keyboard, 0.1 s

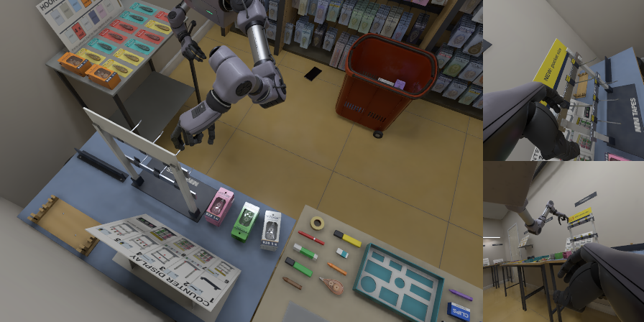R -199 1020 1147, 74 46 -48, -23 -50 -83, 22, tips 15 28 124, 22 66 125, 5 65 126, -11 40 66, -27 37 59. L -130 683 434, -6 96 -27, 97 12 22, 65, tips 15 -7 124, 24 -87 125, 5 -87 125, -11 -40 66, -27 -38 60. Base. Camera 1072, -1 88 48, 100 1 0

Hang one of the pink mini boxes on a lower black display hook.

L> d10 f22 s6 e3 l1
